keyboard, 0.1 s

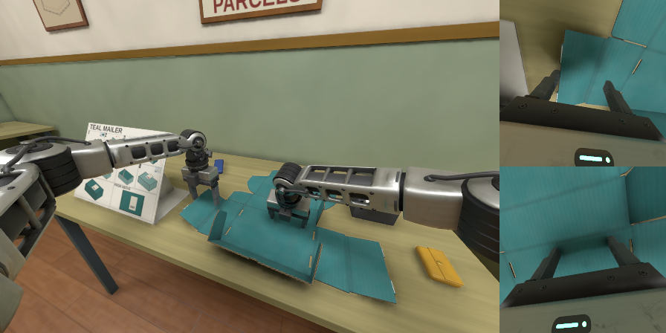R 122 396 401, 14 93 33, 92 0 -40, 89. L -153 362 465, 6 100 -2, 91 -7 -40, 82. Base. Camera 413, 0 45 89, 100 0 0

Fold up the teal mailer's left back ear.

L> d6 r7 s2 x3
